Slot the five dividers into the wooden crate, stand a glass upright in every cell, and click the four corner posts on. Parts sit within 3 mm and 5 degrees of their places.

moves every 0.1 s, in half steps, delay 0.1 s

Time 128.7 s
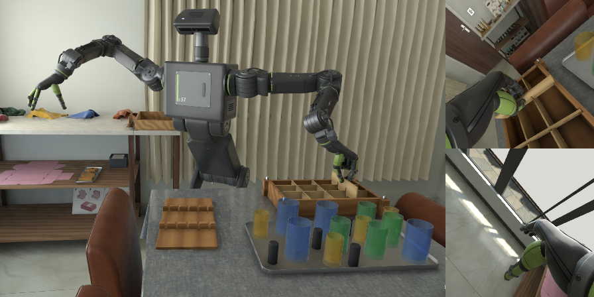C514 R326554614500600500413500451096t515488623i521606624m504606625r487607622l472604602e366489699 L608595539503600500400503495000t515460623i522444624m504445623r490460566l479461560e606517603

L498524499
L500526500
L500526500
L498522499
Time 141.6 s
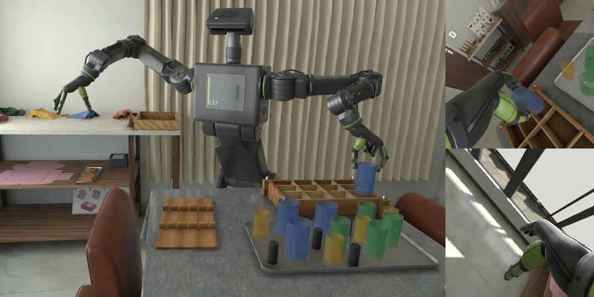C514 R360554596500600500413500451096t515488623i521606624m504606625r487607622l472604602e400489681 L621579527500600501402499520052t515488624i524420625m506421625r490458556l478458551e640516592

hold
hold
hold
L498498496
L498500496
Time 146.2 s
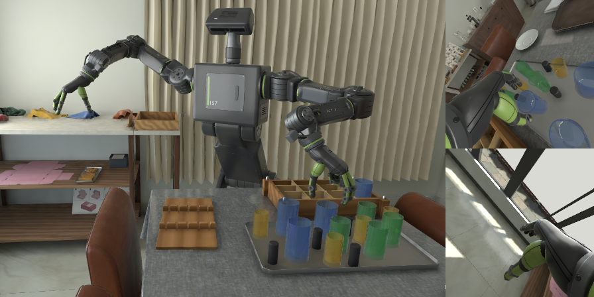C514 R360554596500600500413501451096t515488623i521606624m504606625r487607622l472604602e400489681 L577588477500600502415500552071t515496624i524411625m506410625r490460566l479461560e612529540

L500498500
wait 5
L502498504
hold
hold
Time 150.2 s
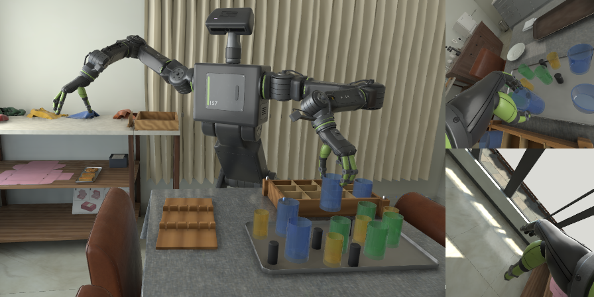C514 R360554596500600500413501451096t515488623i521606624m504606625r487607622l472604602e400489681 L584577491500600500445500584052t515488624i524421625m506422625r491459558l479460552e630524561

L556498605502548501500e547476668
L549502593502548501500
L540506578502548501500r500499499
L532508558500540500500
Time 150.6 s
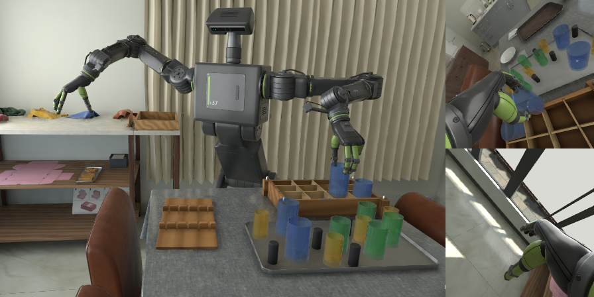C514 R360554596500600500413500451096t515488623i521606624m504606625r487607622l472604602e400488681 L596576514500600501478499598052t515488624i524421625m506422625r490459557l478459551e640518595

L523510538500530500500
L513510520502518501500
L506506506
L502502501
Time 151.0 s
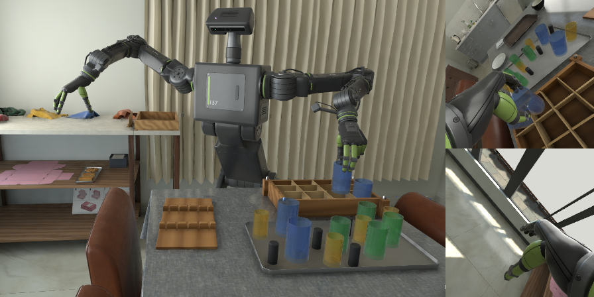C514 R360554597500600500413500451096t515488623i521606624m504606625r487607622l472604602e400489681 L601578523500600500501500600052t515488624i524421625m506422625r490458556l478459551e639514612

hold
L500500500
hold
hold
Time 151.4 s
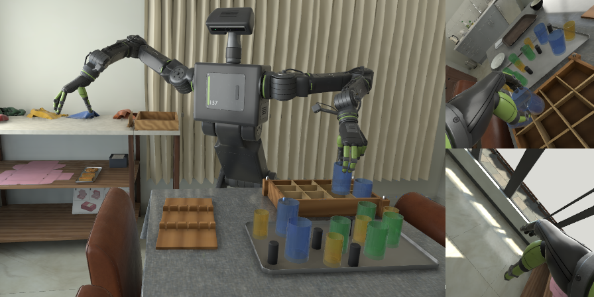C514 R360554596500600500413500451096t515488623i521606624m504606625r487607622l472604602e400489681 L602578524500600501502499600052t515488624i524421625m506422625r490458556l478459551e639513612

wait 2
L499498497
L499498494
hold
L498500496
hold
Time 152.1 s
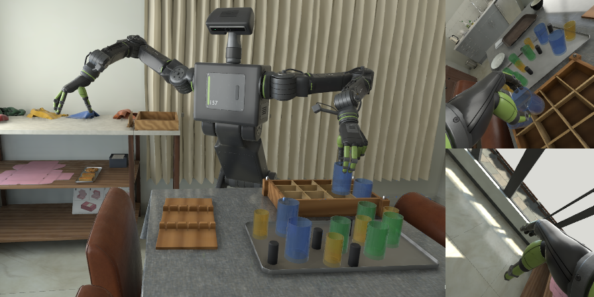C514 R360554596500600500413500451096t515488623i521606624m504606625r487607622l472604602e400489681 L602578523500600501502499600052t515488624i524421625m506422625r490458556l478459551e639514612

hold
L500510500
L500524500499500502500
L501536498e502510497
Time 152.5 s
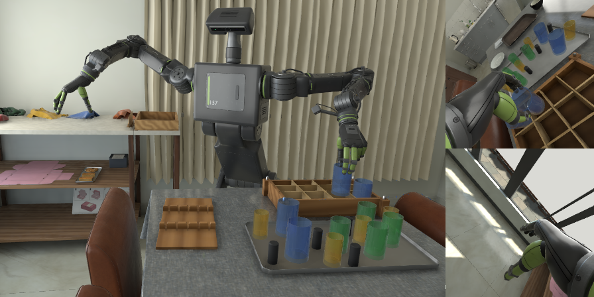C514 R360554596500600500413500451096t515488623i521606624m504606625r487607622l472604602e400488681 L601580523500600501502499600052t515488624i524421625m506422625r490458556l478459551e639514611

L501544498501500503500e503516492
L499544497
L498538499
L498528499
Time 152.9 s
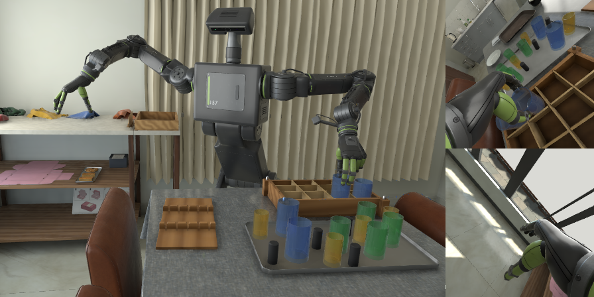C514 R360554596500600500413500451096t515488623i521606624m504606625r487607622l472604602e400488681 L602590523498600501502499600052t515488624i524421625m506422625r490458556l478459551e640516610

L500518500
L501508498
L499502497
L498502499500500500500
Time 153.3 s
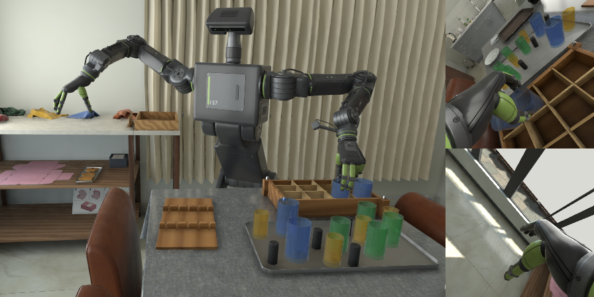C514 R360554597500600500413500451096t515488623i521606624m504606625r487607622l472604602e400488681 L602593524498600501502499600052t515488624i524421625m506422625r490458556l478459551e640517608

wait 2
Lt502486499i499508499m500506499r500499500
L499500497t500495500i500503500m500502500
L499498497t500501500i500499500m500499500r500501500
L498496499t500503500i500497500m500497500r500501500
L498482499500502500500t500504500i500495500m500495500
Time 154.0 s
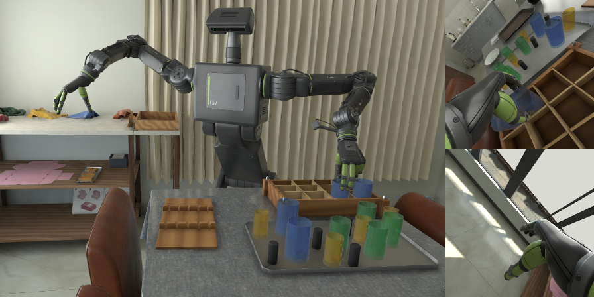C514 R360554596500600500413500451096t515488623i521606624m504606625r487607622l472604602e400488681 L602593523498600501502499600054t515490625i524420626m506422625r490458556l478459551e640517608

L498466496500504500500t500508500i500490500m500489500r500500503l500501501
L482462484500510500500t500505500i500493500m500491500r500501504l500502505
L463466469500518500500t500502500m500495500r500501507l500501504
L441478448501522498500t500499500e505512429
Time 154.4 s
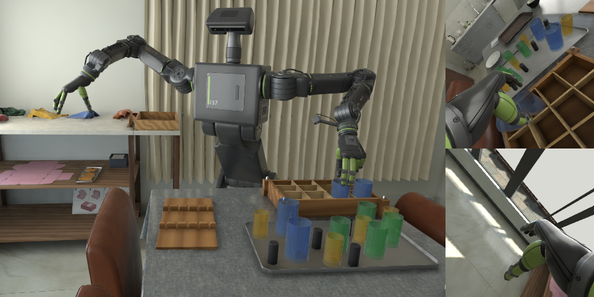C514 R360554597500600500413500451096t515488623i521606624m504606625r487607622l472604602e400488681 L600587522498600500505500600071t515497625i524411626m506411625r490459559l478460553e640515608

L423492431499522497500r500500504l500500502e499522397
L411498419498520499500e491526380
L405498418500520500500r500500502e480526376
L404498417500522500500l501500502e468524375
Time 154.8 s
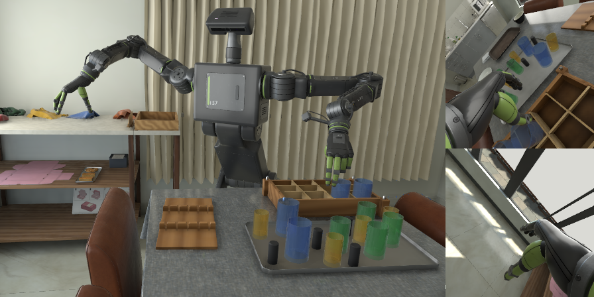C514 R360554596500600500413501451096t515488623i521606624m504606625r487607622l472604602e400489681 L585585509499600501521499598070t515496625i524411626m506411625r490459565l478460557e640519588

L404500420498522499500
L410500426498522499500
L418502431498522499500l500500501
L431506441498522499500l500501501
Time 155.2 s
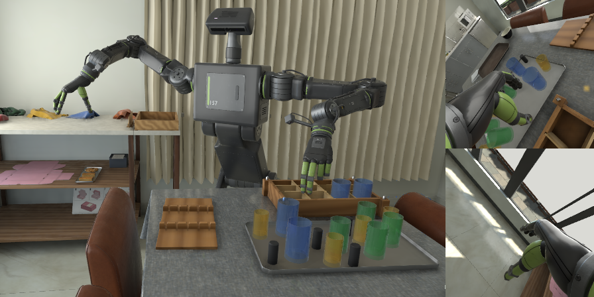C514 R360554596500600500413500451096t515488623i521606624m504606625r487607622l472604602e400489681 L565585491500600501537499593070t515496625i524411626m506411625r490460566l479460559e631523562

L445506453498520499500
L462508466498514499500
L475510479499510502500
L488506490
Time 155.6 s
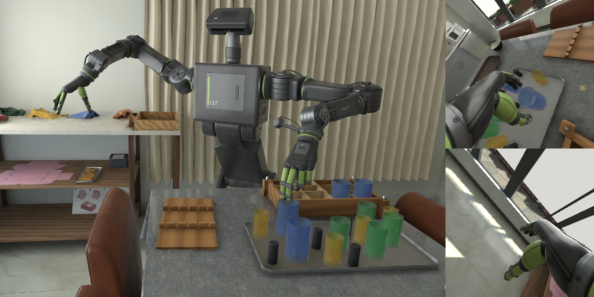C514 R360554596500600500413501451096t515488623i521606624m504606625r487607622l472604602e400489681 L552587481501600501550499587070t515496625i524411626m506411625r490460566l479461560e622526549

hold
L500500500
hold
hold
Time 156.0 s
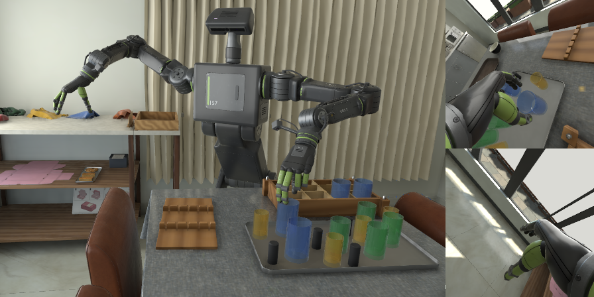C514 R360554596500600500413501451096t515488623i521606624m504606625r487607622l472604602e400489681 L550588479500600501552499586070t515496625i524411626m506411625r490460566l479461560e621527548

L500498500
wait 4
L502498504
hold
hold
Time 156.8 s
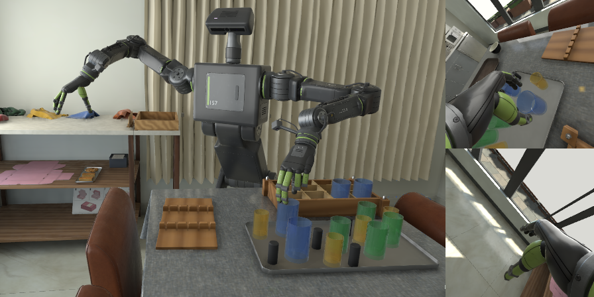C514 R360554596500600500413501451096t515488623i521606624m504606625r487607622l472604602e400489681 L550588479500600501552500586070t515496625i524411626m506411625r490460566l479461560e621527548

hold
L502510501
L502522501
L502528501
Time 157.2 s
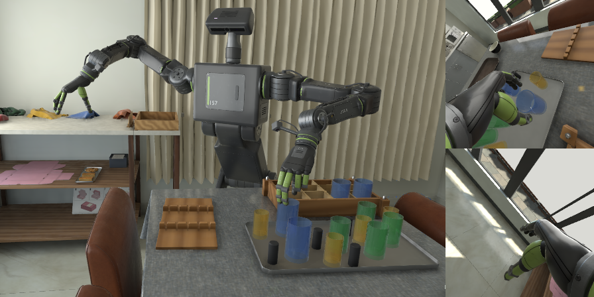C514 R360554596500600500413501451096t515488623i521606624m504606625r487607622l472604602e400489681 L551589480500600501552499586070t515496625i524411626m506411625r490460566l479461560e621527548

L502524501
L501518503
L499512502
L500506500
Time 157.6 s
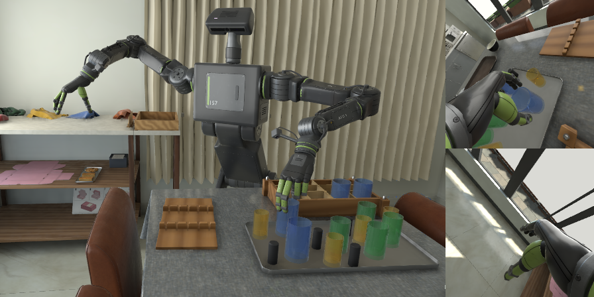C514 R360554596500600500413501451096t515488623i521606624m504606625r487607622l472604602e400489681 L551594480500600501552499586070t515496625i524411626m506411625r490460566l479461560e620528547

hold
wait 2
Lt500496500i500504500m500505500
hold
Lt500496500i500504500m500505500
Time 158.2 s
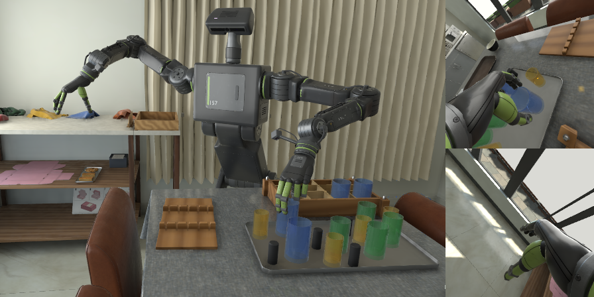C514 R360554596500600500413501451096t515488623i521606624m504606625r487607622l472604602e400489681 L551595480500600501552499586068t515495625i524412626m506412625r490460566l479461560e620528547

Lt500496500i500504500m500505500
Lt500496500i500504500m500505500
Lt500496500i500504500m500505500
Lt500496500i500505500m500505500
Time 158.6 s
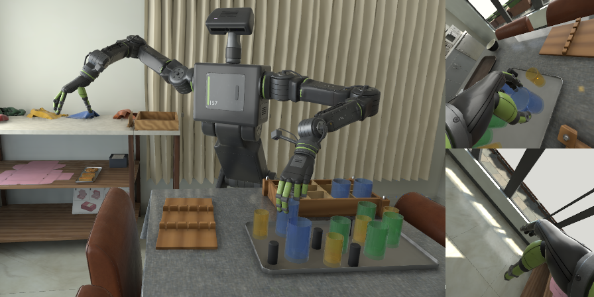C514 R360554596500600500413501451096t515488623i521606624m504606625r487607622l472604602e400489681 L551595480500600501552500586057t515490625i524417626m506419625r490460566l479461560e620528547

Lt500501500i500505500m500499500
Lt500498500i500501500m500501500
Lt500490499i499503499m500504499r500500498l500499499
Lt501482498i499506499m500508498r500500497l501500497
Lt501481498i499508499m500508498l501500497
L500488500500502500500t501481498i499510499m500510498r500500497l501499497
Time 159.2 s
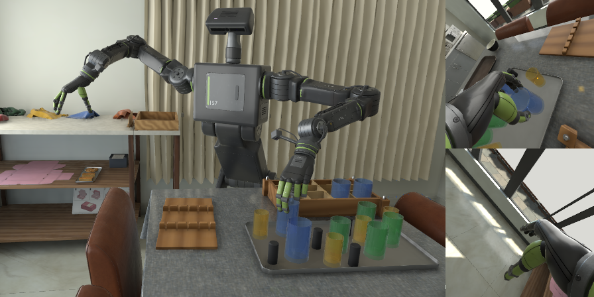C514 R360554596500600500413501451096t515488623i521606624m504606625r487607622l472604602e400489681 L551595480500600501552499586053t515488624i524420625m506421625r490460564l479461558e620528547

L500474500500504500500r500500497l501500497
L502454504500508500500r500500497l500500498
L503438509500512500500r500500497l500500498
L507428526500514500500
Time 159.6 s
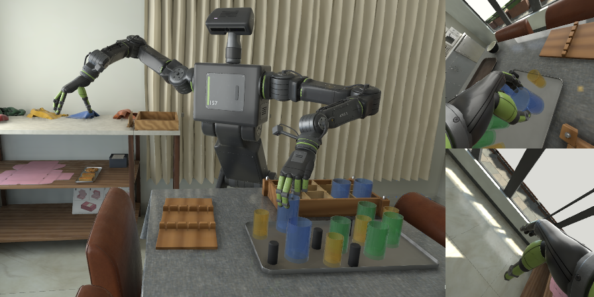C514 R360554596500600500413501451096t515488623i521606624m504606625r487607622l472604602e400489681 L551590480500600501554499584052t515488625i524421625m506421625r491460561l479461555e621527548

L516424546500516500500i499509499r500499497l500499498
L524436570500516500500
L532458594500516500500
L536480604502518501500r499499499l500499499
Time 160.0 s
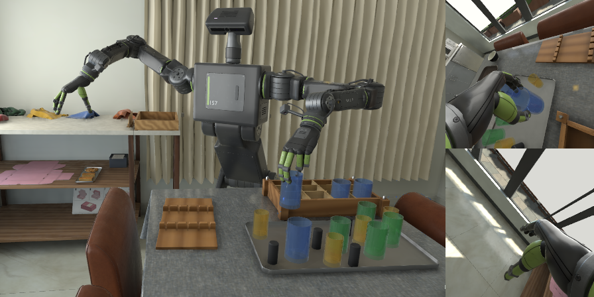C514 R360554596500600501413501451096t515488623i521606624m504606625r487607622l472604602e400489681 L554575489500600500563500577052t515488625i524421625m506421625r491459557l479460552e627524556

L535496601502518501500
L529506588502516501500
L525514573503516499500r500499499e524498566
L517522551503514499500e516500546
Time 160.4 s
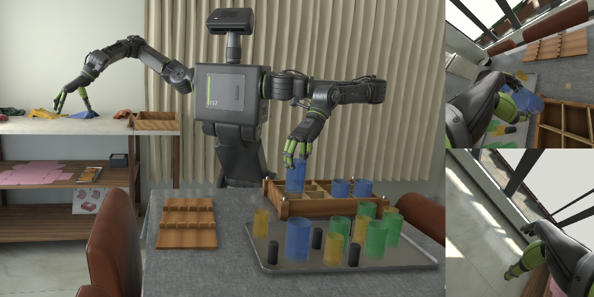C514 R360554596500600500413501451096t515488623i521606624m504606625r487607622l472604602e400489681 L561573510500600500573500569052t515488625i524421625m506421625r490458557l478459551e636521574

L509524530500510500500e509502527
L506518513500506500500
L501510506
L502504501
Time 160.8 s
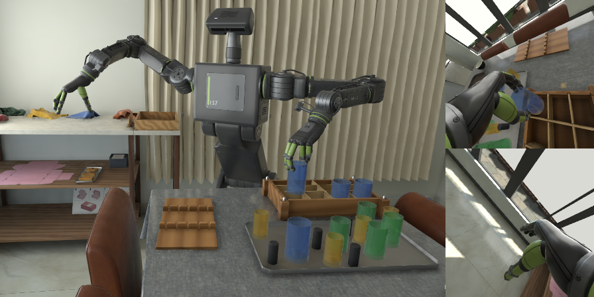C514 R360554596500600500413500451096t515488623i521606624m504606625r487607622l472604602e400489681 L563578518500600500578500563052t515488625i524421625m506421625r490458556l478459551e638521582

L500500500
hold
hold
hold
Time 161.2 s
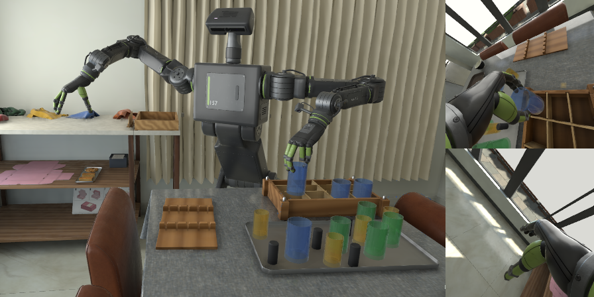C514 R360554596500600500413501451096t515488623i521606624m504606625r487607622l472604602e400489681 L563579518500600500578500563052t515488625i524421625m506421625r490458556l478459551e638521582

hold
L498500499
hold
hold
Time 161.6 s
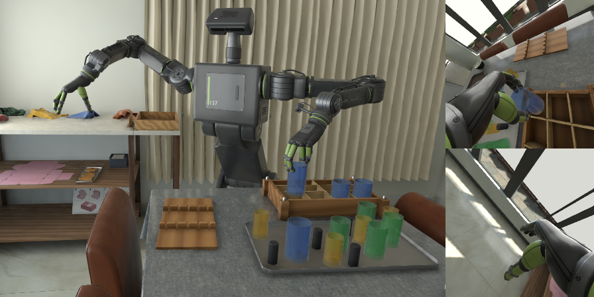C514 R360554596500600500413501451096t515488623i521606624m504606625r487607622l472604602e400489681 L563579518500600500578500563052t515488625i524421625m506421625r490458556l478459551e638521582

hold
L501510498
L500524500
L500536500
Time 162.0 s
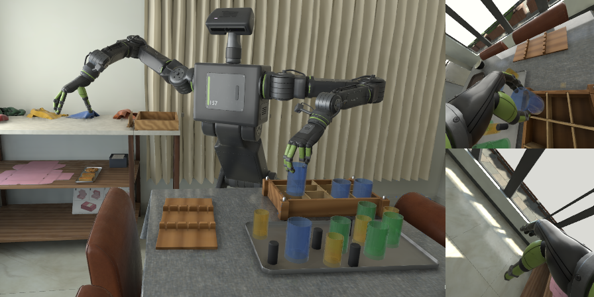C514 R360554596500600500413500451096t515488623i521606624m504606625r487607622l472604602e400489681 L563580518500600500578500563052t515488625i524421625m506421625r490458556l478459551e638521581

L500542500
L500542500
L500538500
L501528498
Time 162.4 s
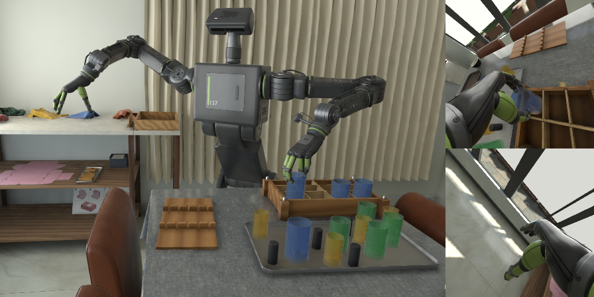C514 R360554596500600500413500451096t515488623i521606624m504606625r487607622l472604602e400489681 L563588518500600500578500563052t515488625i524421625m506421625r490458556l478459551e638521579

L501518498
L500508500
L498502499
hold
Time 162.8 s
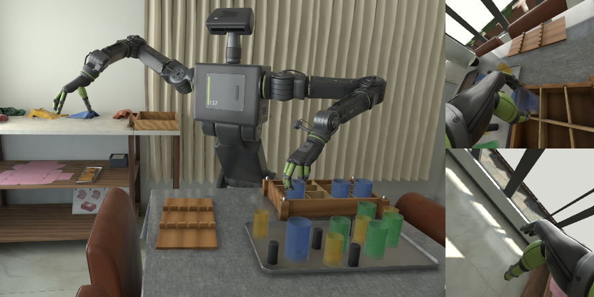C514 R360554596500600500413500451096t515488623i521606624m504606625r487607622l472604602e400489681 L564593518500600500578500563052t515488625i524421625m506421625r490458556l478459551e637521578

L500500500
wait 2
Lt500491499i500504499m500505499
Lt501500500i500501500m500501500
Lt500502500i500498500m500498500
L501496498t500504500i500496500m500496500
L500480500t500508500i500490500m500490500r500501502l500501502
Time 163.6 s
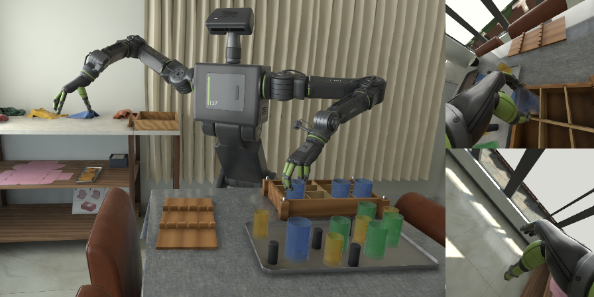C514 R360554596500600500413501451096t515488623i521606624m504606625r487607622l472604602e400489681 L563593518500600500578500563056t515490624i524419625m506419625r490458556l478459551e637521578

L499464494t500506500m500491500r500503503l500501504
L496460473t500503500i500495500m500495500r500501506l500501503
L491466447r500501504l501501505
L485478417
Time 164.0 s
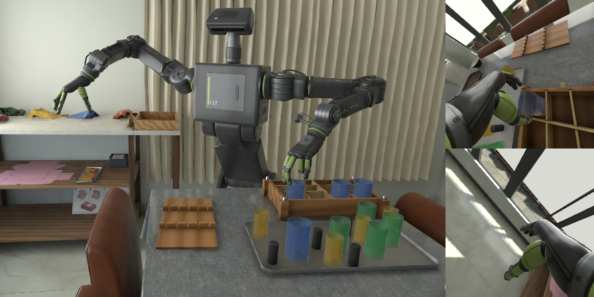C514 R360554597500600500413500451096t515488623i521606624m504606625r487607622l472604602e400489681 L563586515500600500578500563071t515496624i524410625m506411625r490460561l478460555e637521578

L481490393r500500502l501501504
L479498377r500500502l500500502
L479498373r500500502
L478500372r500500502e438508408
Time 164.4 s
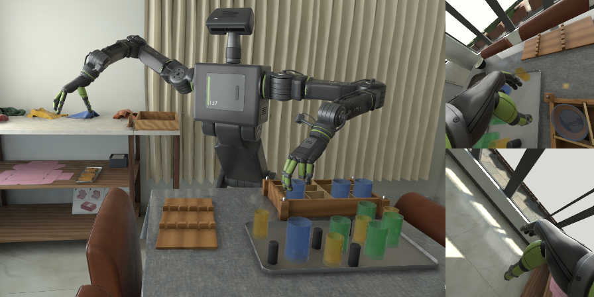C514 R360554596500600500413500451096t515488623i521606624m504606625r487607622l472604602e400489681 L559585491500600501578499563071t515496624i524410625m506411625r490460564l479461559e630524561

L479500373r500500502e429506411
L481500378e423508417
L483504389e422512429
L485504405498500499500
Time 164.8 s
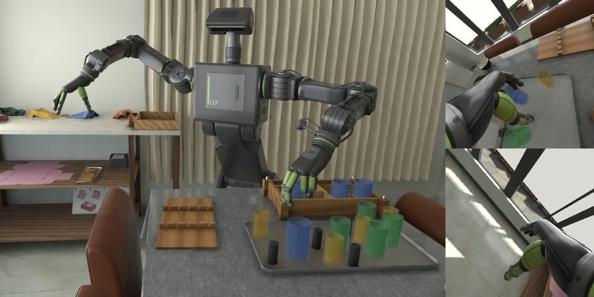C514 R360554596500600500413501451096t515488623i521606624m504606625r487607622l472604602e400488681 L554585464500600501578499563071t515496624i524410625m506411625r490460566l479461559e615526542

L490506423
L492508445
L497510465
L499506483
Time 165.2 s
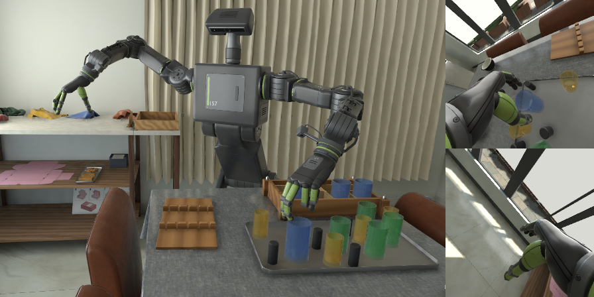C514 R360554596500600501413501451096t515488623i521606624m504606625r487607622l472604602e400489681 L552587449500600501578499562071t515496624i524410625m506411625r490460566l479461559e600529531

L502502494
hold
hold
hold
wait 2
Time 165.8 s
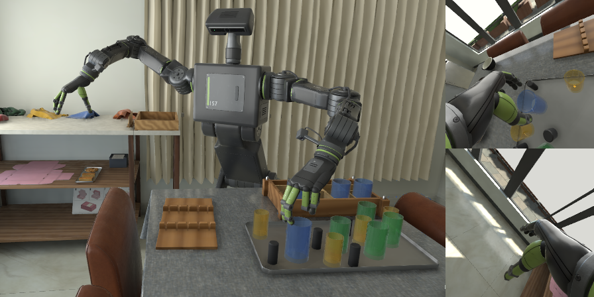C514 R360554596500600500413501451096t515488623i521606624m504606625r487607622l472604602e400489681 L552588447501600501578499563071t515496624i524410625m506411625r490460566l479461559e597530530

L502498504
hold
hold
hold
L502510501
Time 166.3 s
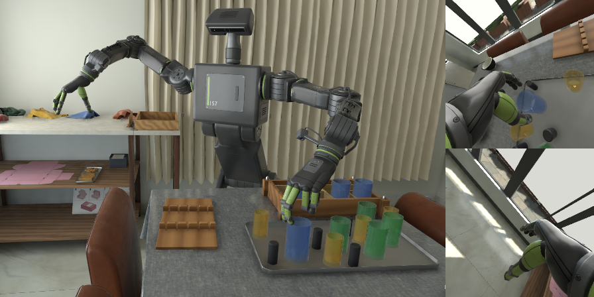C514 R360554596500600501413501451096t515488623i521606624m504606625r487607622l472604602e400489681 L552588448501600500578499563071t515496624i524410625m506411625r490460566l479461559e598530530

L499522502
L499526502
L501522503
L501518503
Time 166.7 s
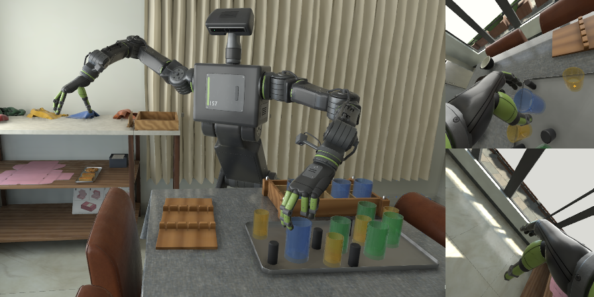C514 R360554596500600501413501451096t515488623i521606624m504606625r487607622l472604602e400489681 L552592448501600501578499563071t515496624i524410625m506411625r490460566l479461559e597532530

L502510501
L502504501
hold
hold
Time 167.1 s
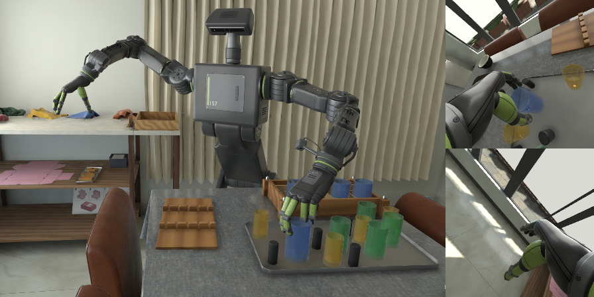C514 R360554596500600501413501451096t515488623i521606624m504606625r487607622l472604602e400489681 L552595448501600500578499563071t515496624i524410625m506411625r490460566l479461559e596533530

hold
Lt500496500i500506500m500505500
hold
Lt500496500i500505500m500505500
Lt500496500i500505500m500505500
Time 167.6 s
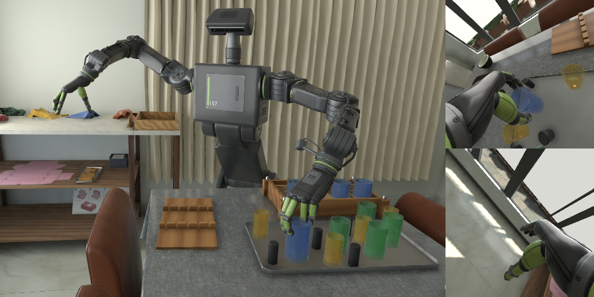C514 R360554596500600501413501451096t515488623i521606624m504606625r487607622l472604602e400489681 L552595448501600500578499563063t515493624i524416625m506415625r490460566l479461559e596533530

Lt500496500i500505500m500505500
Lt500496500i500505500m500505500
Lt500496500i500505500m500505500
Lt500498500i499501500m500501500
Lt500490499i499503500m500503499r500500498l500500499
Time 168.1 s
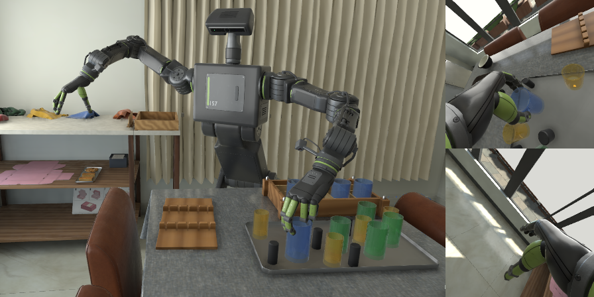C514 R360554596500600501413501451096t515488623i521606624m504606625r487607622l472604602e400489681 L552595448501600500578499563054t515490625i524421625m506421626r490460566l479461559e596533530

Lt501483498i499506499m500506498r500500497l501500497
L502488501500498500500t501482498i499508499m500508498r500500497
L502470501500496500500t501482498i499511499m500510498r500500497l501499497
L503448507500494500500r500500497
L505428515500492500500t501482498r500500497l500500498e528458511
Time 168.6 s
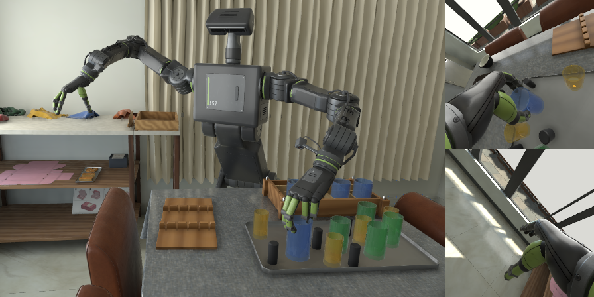C514 R360554596500600501413501451096t515488623i521606624m504606625r487607622l472604602e400489681 L552593448501600501577499564052t515488624i524421625m506421625r490460562l479460556e597532530

L513418532500490500500r500500497l500500498
L523412553500488500500
L533422578500488500500r500499498l500499498
L542438598500490500500
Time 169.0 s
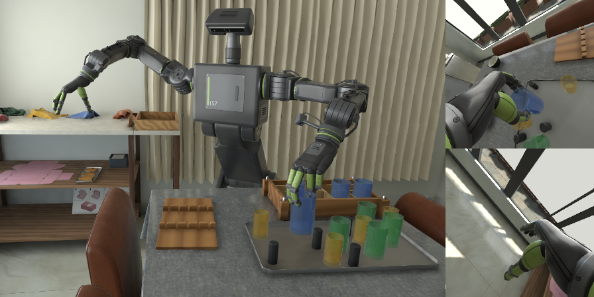C514 R360554596500600501413501451096t515488623i521606624m504606625r487607622l472604602e400489681 L555577454501600501572499569052t515488624i524422626m506421625r490460559l479460554e607523535

L547458611502490501500
L549474617502488501500r499499499l500499498
L551486621502488501500
L551494621502490501500
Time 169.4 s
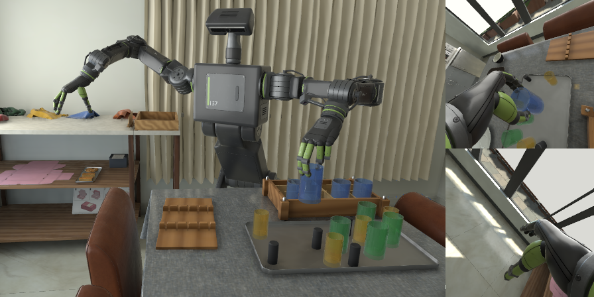C514 R360554596500600500413501451096t515488623i521606624m504606625r487607622l472604602e400489681 L564567477501600500566499575052t515488624i524422626m506421625r490459557l478459552e626521554

L551498621502490501500r500499499
L550498618503490499500
L550502615503488499500e530512624
L545508607503488499500e521514623
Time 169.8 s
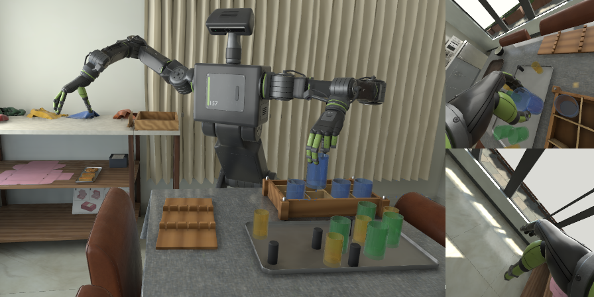C514 R360554596500600500413501451096t515488623i521606624m504606625r487607622l472604602e400489681 L575566503500600500559500580052t515488624i524422626m506421625r490458556l478458551e638523579

L534522581502490501500e508510598
L520544543502492501500e501502558
L507554514503494499500e500500522
L502546501e501498506
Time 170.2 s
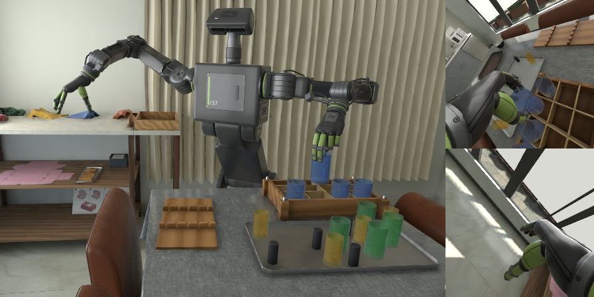C514 R360554597500600500413500451096t515488623i521606624m504606625r487607622l472604602e400489681 L582571520499600500553500585052t515488624i524422626m506422625r490458556l478458551e641525600

L501530498
L501512498
hold
L498500499
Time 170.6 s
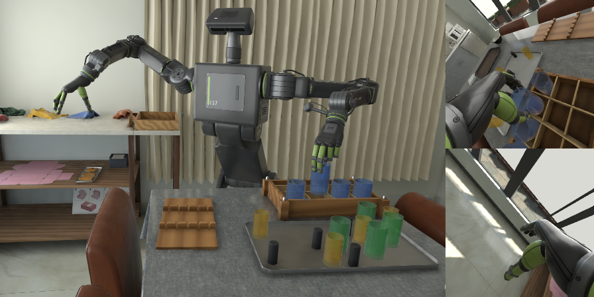C514 R360554596500600500413501451096t515488623i521606624m504606625r487607622l472604602e400489681 L582579521500600501552499586052t515488624i524422626m506422625r490458556l478458551e641524600

hold
hold
hold
L501498498
hold
